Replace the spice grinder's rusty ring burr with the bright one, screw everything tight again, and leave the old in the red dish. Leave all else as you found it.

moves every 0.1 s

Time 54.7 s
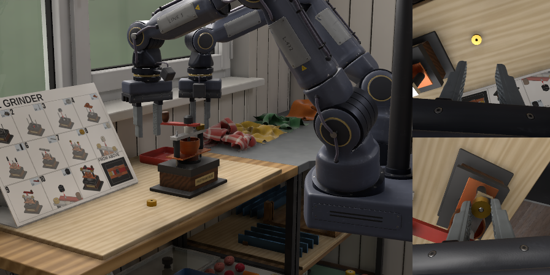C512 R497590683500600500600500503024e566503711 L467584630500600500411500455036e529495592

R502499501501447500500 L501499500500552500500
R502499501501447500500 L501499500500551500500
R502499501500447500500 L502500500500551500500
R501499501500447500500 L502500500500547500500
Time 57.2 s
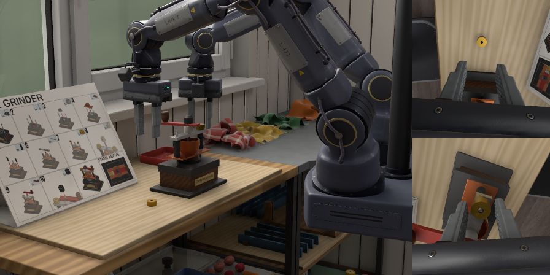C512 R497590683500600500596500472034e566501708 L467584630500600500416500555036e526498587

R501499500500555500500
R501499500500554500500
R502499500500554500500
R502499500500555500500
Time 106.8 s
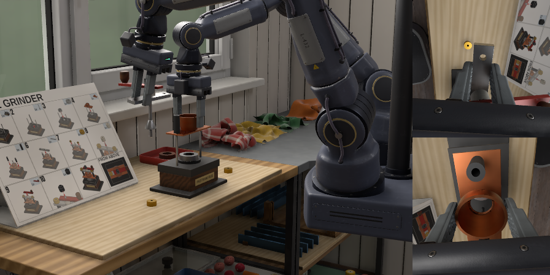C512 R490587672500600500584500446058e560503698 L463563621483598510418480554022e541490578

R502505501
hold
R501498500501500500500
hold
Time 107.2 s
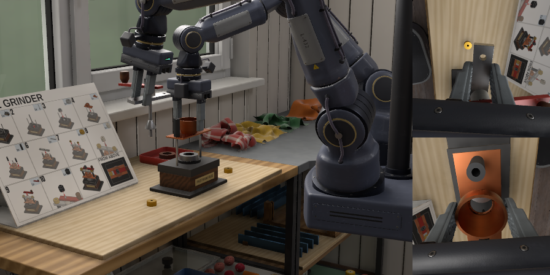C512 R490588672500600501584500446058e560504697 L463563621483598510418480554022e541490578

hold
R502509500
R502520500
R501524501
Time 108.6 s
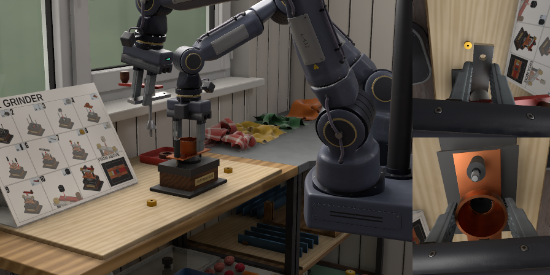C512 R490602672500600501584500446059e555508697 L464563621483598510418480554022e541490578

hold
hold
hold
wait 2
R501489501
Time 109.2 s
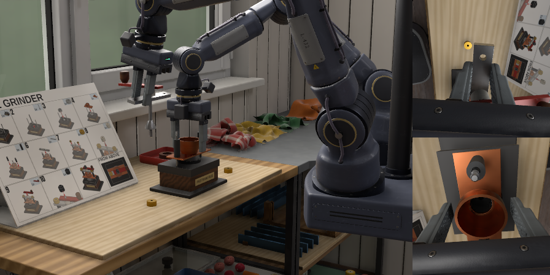C512 R490601672501600501584500446073e555508697 L463563621483598510418480554022e541490578

R502477501
R502471501
R502470502500498500463 L503498502
R507474507500495500500 L506497510
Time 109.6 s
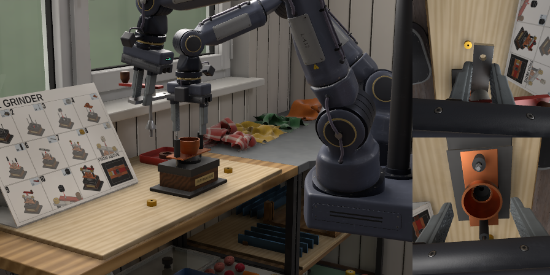C512 R490589673500600501585500448073e559504698 L464563622483598510418480554022e541490578

R512483514500491500500 L511496521
R518498523499487500500 L518496533
R523513530499485500500 L522496542
R526523532500483500500 L524495545
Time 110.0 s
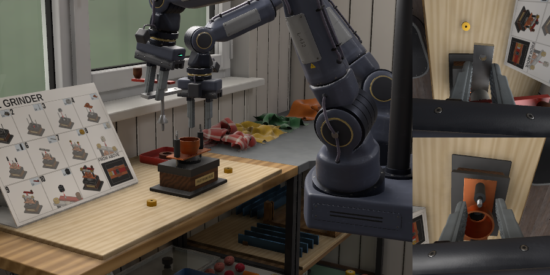C512 R498591684500600500594500466036e566501705 L471562637483598510418480554022e541490581

R526528532500482500500 L524495546
R524529531500483500500 L523495545
R525530531500483500500 L523495545
R525529531500483500500 L521496539
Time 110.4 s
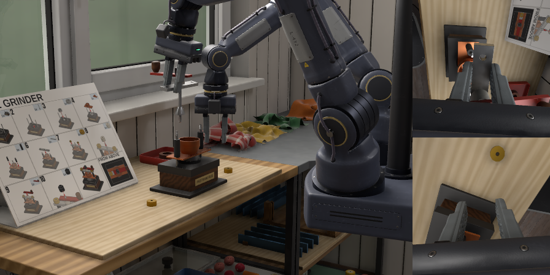C512 R509604697500600500600500492036e571501715 L481560657483598510418481554022e539490589

R524528530500483500500 L518499532
R520524525500486500500 L512508522
R516519519500489500500 L508520514
R509509510500494500500 L504530505
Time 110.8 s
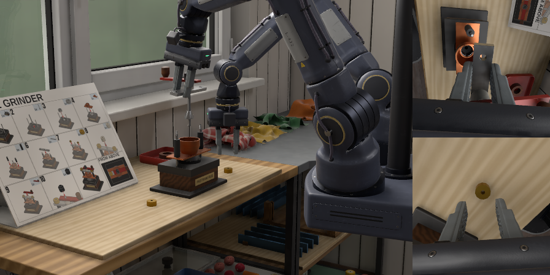C512 R517614708500600499599500512036e573503723 L485567666483598510418480554022e537491595

L501534501
R501499500 L501533499
L501529499
L501523499
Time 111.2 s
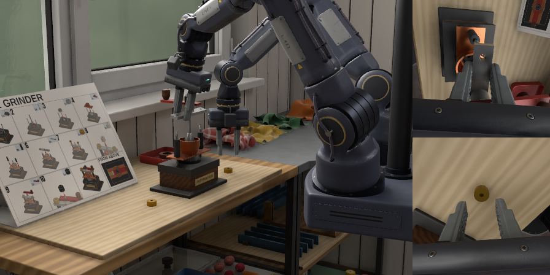C512 R517614708500600500599500512036e574503723 L485581666483598510418481554022e534493598

L501518499
R501499499 L501509499
hold
hold
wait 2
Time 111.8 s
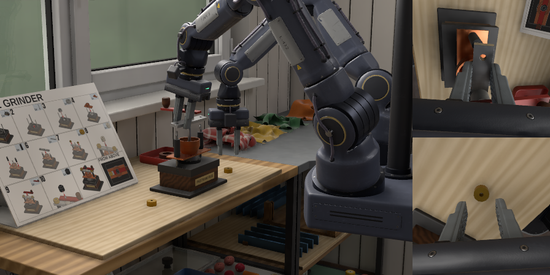C512 R517614708500600500599500512036e574503723 L485585666483598510418480554022e532494599

hold
R500500499 L501499499
R500500498
hold
L501498499
R501499500
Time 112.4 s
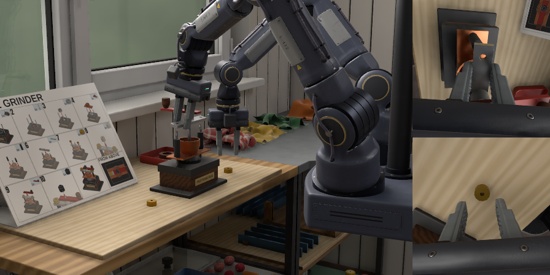C512 R517614707500600500599500512036e573503723 L485585665483598510418480554022e532494599

R501501500
R501511500 L501502500
R502523500 L501506499
R502528499 L501506499
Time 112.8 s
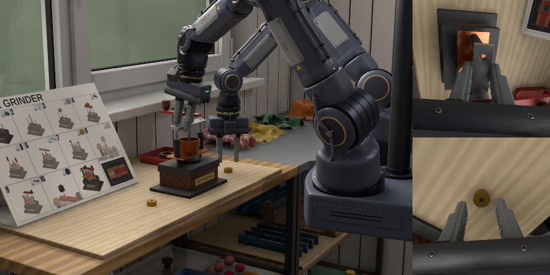C512 R517621708500600499599500512036e570506723 L485588665483598510418481554022e532494600

R502525499500500500464 L501504499
R501514500500499501500 L501502500501501501500
L501502500501501500500
L501502499497500495500
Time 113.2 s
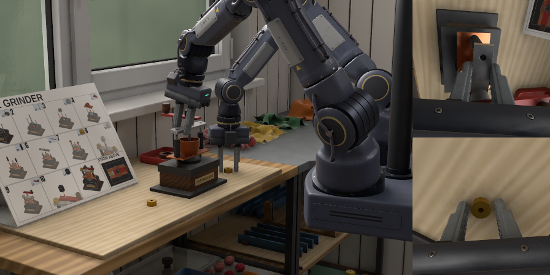C512 R517627708500600499599500513026e567509724 L485589665484598510418481554022e531494600

L502502499493500489500
L502503500493500488500
L502502500494500491500
L502501499
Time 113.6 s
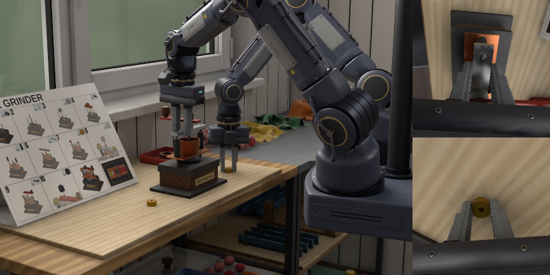C512 R517627708500600499599500513023e567509724 L485591665499600500417499555022e525499605

L501501499500500499500
L501502499
L501502500
L501502500
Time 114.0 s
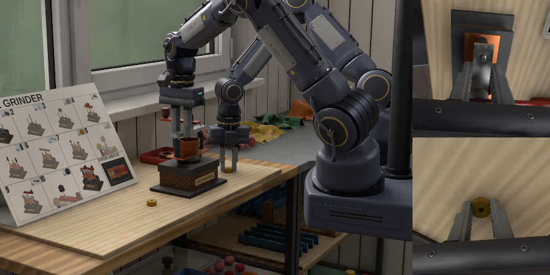C512 R517627708500600500599500513023e567509724 L485592665500600501417499555022e525500605

hold
hold
hold
R501489500501497500500 L501497500
R502477501501494500500 L501495500
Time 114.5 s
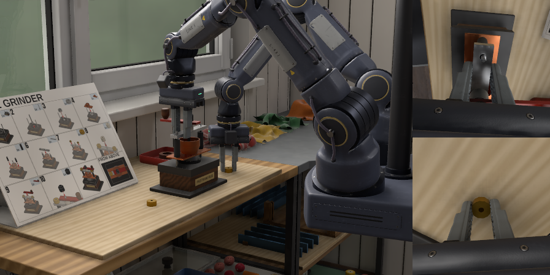C512 R517625708500600500599500515023e568508724 L485592665500600501417500555022e525500605

R502464501500491500500
R503455501500489500500 L501498500
R503451501500488500500 L501500500
R503451502500487499500 L501502500
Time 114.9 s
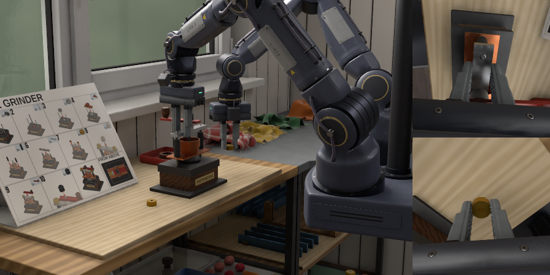C512 R518607708499600500595500530023e579501724 L485591665499600500417499555022e525500606

R503451502500487499500
R503453502500488500500 L501502499
R502460501500490500500
R502472501500489500500
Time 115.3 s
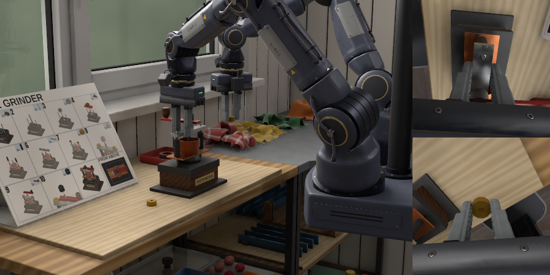C512 R519587709500600500589500546023e589496723 L485592665499600500417499555022e525500606

R501484500500478500500
R501494500500466500500
R500499500500459500500
R501500499500459500500
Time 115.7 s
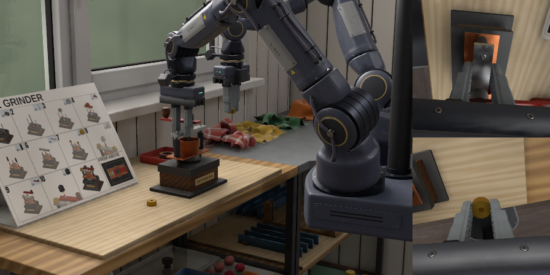C512 R519583710500600500559500581022e590496725 L485592665499600500417499555022e525500606

R501500499500458500500
R501499499500461500500
R500499499500476500500
hold
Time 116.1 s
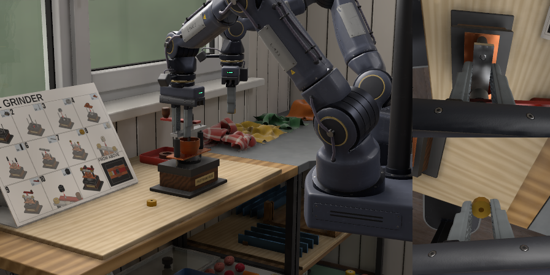C512 R519583710500600500510500599023e590498728 L485592665499600500417499555022e525500606

R501499500500499500500
hold
hold
L501499499
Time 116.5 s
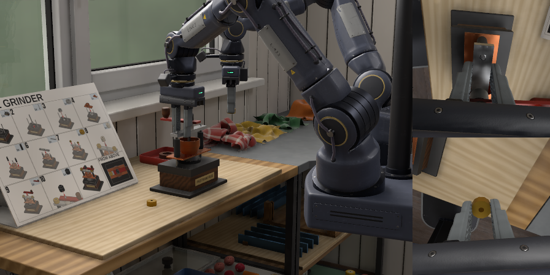C512 R519583710500600500509500600023e590498728 L485592665499600500417499555022e525500606

L501497498
hold
L501498499
L501501500
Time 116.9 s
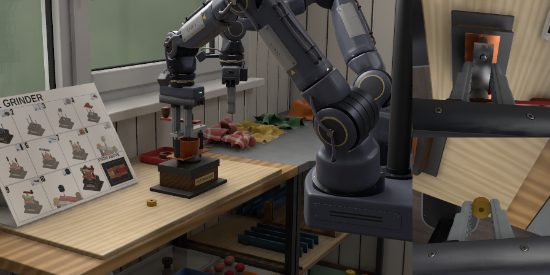C512 R519583710500600500510500600023e591498728 L485591665499600500417499555022e525499605

L501503500
hold
hold
hold
L501497499
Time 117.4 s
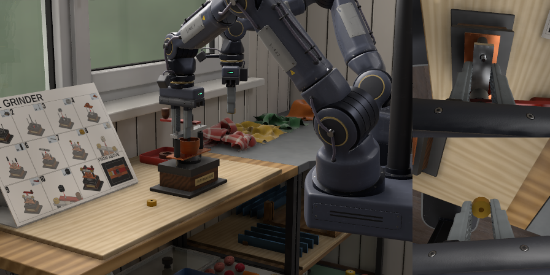C512 R519583710500600500510500600023e590498728 L485592665500600501417499555022e525500605

L501495500
hold
R501499499 L501498500500500500500
L501501499
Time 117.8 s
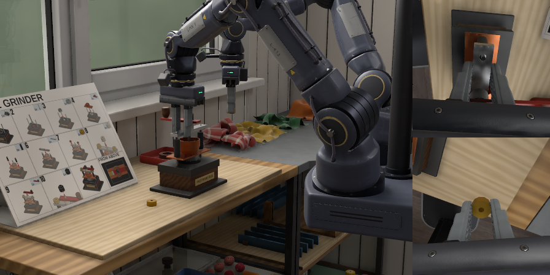C512 R519583710500600500510500600023e590498728 L485591665499600500417500555022e525500606

L501502499
L501502499
hold
hold
L500499499
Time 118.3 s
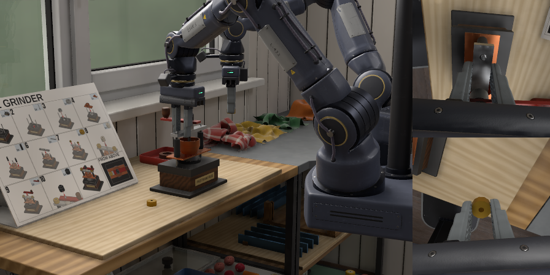C512 R519583710500600500510500600023e590498728 L485592665499600499417499555022e525500606

L500497498
hold
L501498499
L501501500
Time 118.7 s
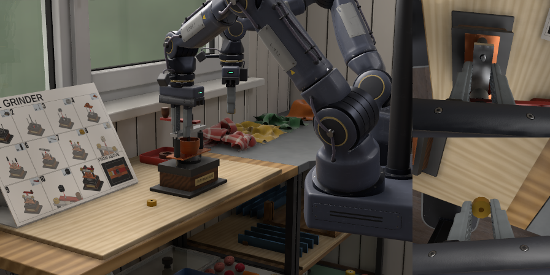C512 R519583710500600500510500600023e590498728 L485592665499600500417500555022e525500605

L501502500
L501502500
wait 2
L501499500
L501497500
hold
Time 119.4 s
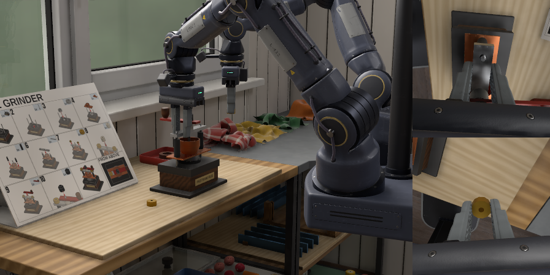C512 R519584710500600500510500600023e590498728 L485592665499600499417500555022e525500606

L501498500
L501501500
L501502500
L501501499
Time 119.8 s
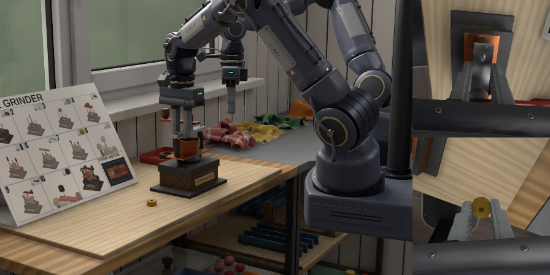C512 R519583710500600500510500600023e590498728 L485592665499600500417500555022e525500606

hold
hold
hold
L501501500
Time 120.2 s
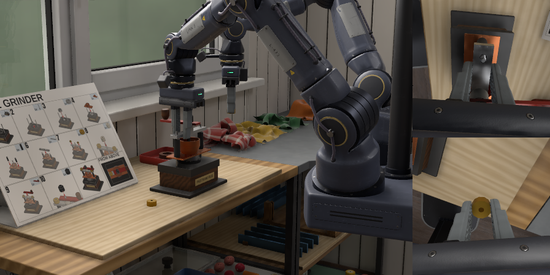C512 R519583710500600500510500600023e590498728 L485593665499600500417500555022e524500606

L501503500500500500515
hold
L501500500
hold
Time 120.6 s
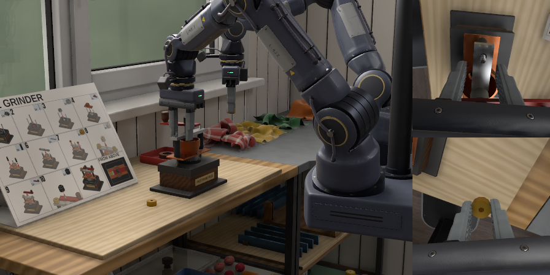C512 R519583710500600500510500600023e590498728 L485594665499600499417500555037e524500606

hold
hold
hold
R493499490500495500500 L501488499
R485499480500490500500 L500476498
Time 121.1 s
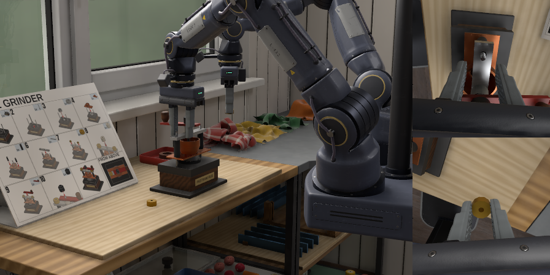C512 R517583707500600500504500600023e589498728 L485590665499600499417500555037e525500606

R478499471501486500500 L498471495500496500500
R473500465500484500500 L496473490500492500500
R472500464500483500500 L490485478500489500500
R472500465500483501500 L484499469500486500500
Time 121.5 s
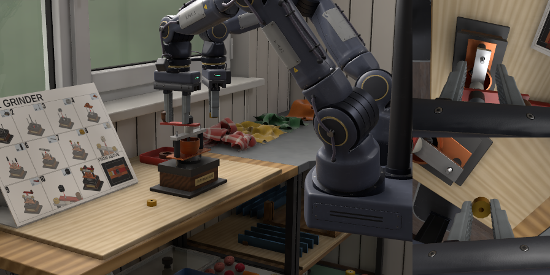C512 R505584692501600500480500598023e575503725 L481582658499600500410499544037e528497601

R474500467500484501500 L482515466500484500500
R480500474500487500500 L484528469500482500500
R489500486500493501500 L485536472500482500500
R497500495 L486541472500481500500
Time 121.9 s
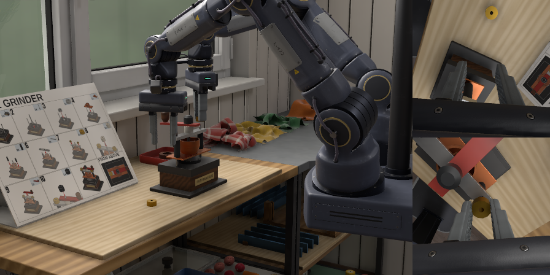C512 R497584683500600500465500594023e565508720 L474595645500600499402500518037e525498597

L487542473501481500500
R501499500500500500500 L487540474501482500500e485512503
L489535477500485500500
L491526483500488500500
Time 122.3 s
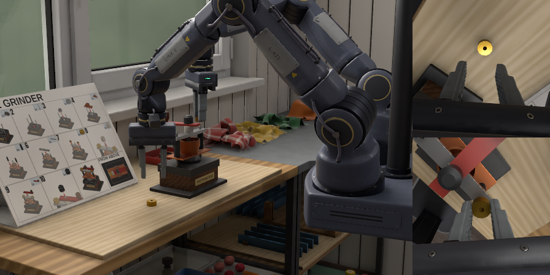C512 R497584683500600500465500594023e564508720 L468612634500600500400501493037e519504598

R502499500 L496513490500493501500
hold
L501499500
hold
hold
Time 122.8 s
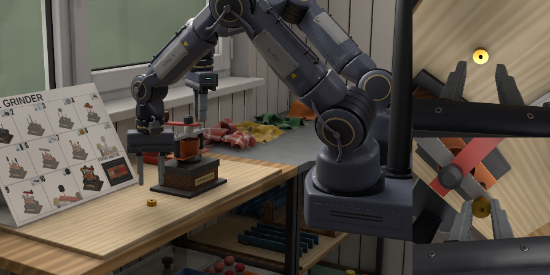C512 R497584683500600500465500594023e565508719 L468614633500600500401500488037e517505598

hold
R501505500 L501511500
R501510500 L501524500
R501512501 L501529500
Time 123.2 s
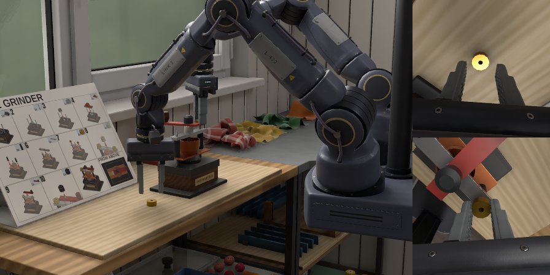C512 R497587683500600500465500594023e564509720 L467621633500600500401500489037e515507599

R501510501 L502526500500500500464
L502515500
R501501499 L501504500
hold
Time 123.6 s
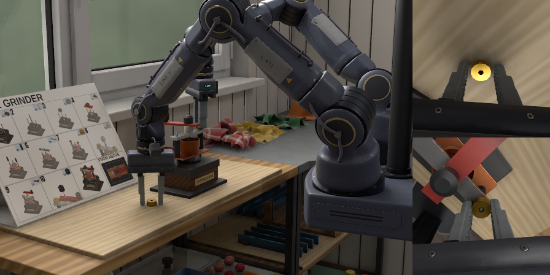C512 R497589683500600500465500594023e563509720 L468627633500600500401500489026e512511601

hold
hold
hold
hold
R501500500500523500500 L501489499500497500500
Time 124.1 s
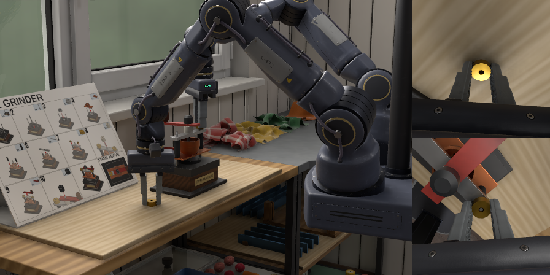C512 R497589683500600500469500595022e563509720 L468626633500600500401500488022e512511601

R501500500500546500500 L500476498500494500500
R501500500500554501500 L500464498500491500500
R501500500500556500500 L500455498500488500500
R501500500500555500500 L500452497500487500500
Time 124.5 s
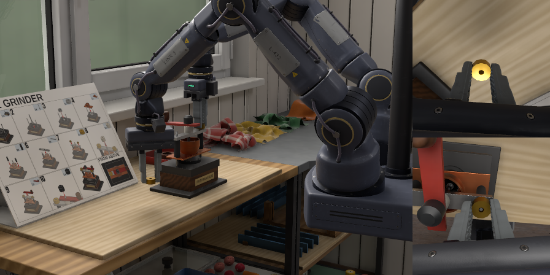C512 R497589683500600500549500587023e564506715 L467610632500600500404500473022e518504598

R501500500500555500500 L500451497500488500500
R501500500500554500500 L500452497500488500500
R501500500500554500500 L500454497500488499500
R501500500500555500500 L499461497500490499500
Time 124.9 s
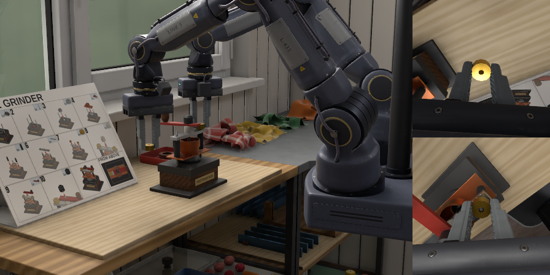C512 R497589683500600500597500523022e566502710 L467589630500600500410500456022e527497594

R501500500500555500500 L500471499500489500500
R501500500500556500500 L501483499499474500500
R501500500500556500500 L501494500499457500500
R501500500500555500500 L501499500500450500500
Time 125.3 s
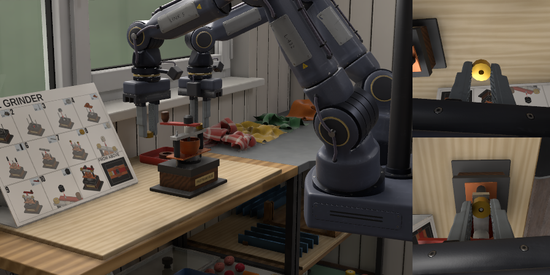C512 R497589683500600500582500442022e566500704 L467584630500600500441500419022e530495595

R501500500500555500500 L501500500500449500500
R501500500500554500500 L501500500500449500500
R501500500500555500500 L501499501500448501500
R501500500500556500500 L501499500500448501500
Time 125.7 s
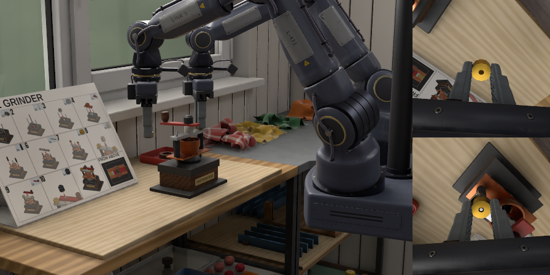C512 R497589683500600500512500401022e567498698 L467584630500600500515500401022e532494600

R501500500500556500500 L501499500500448500500
R501500500500555500500 L501499500501449500500
R501500500500555500500 L501499500500449500500
R501500500500554500500 L501500500500449500500e505501518
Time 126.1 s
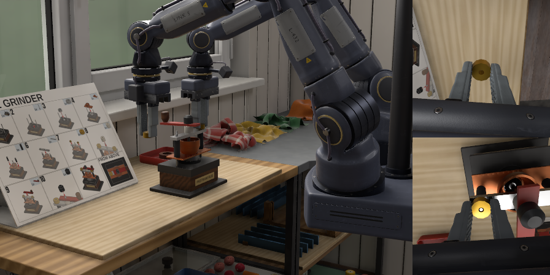C512 R497589683500600500434500424022e568496690 L467584630500600500580500440022e534493605

R501500500500555500500 L501499500500448500500
R501500500500555500500 L502499500500448500500
R501500500500555500500 L501499500500448500500
R501500500500555500500 L501499500500448500500
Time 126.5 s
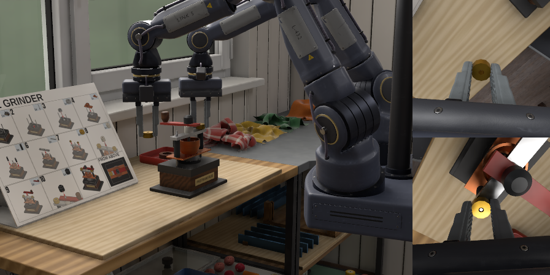C512 R497589683500600500400500498022e568496683 L467584630500600500599500515022e536494612

R501500500500555500500 L501499500500449501500
R501500500500556500500 L501499500500448501500
R501500500500555500500 L501499500500452500500
R501500500500555500500 L501499500500470500500
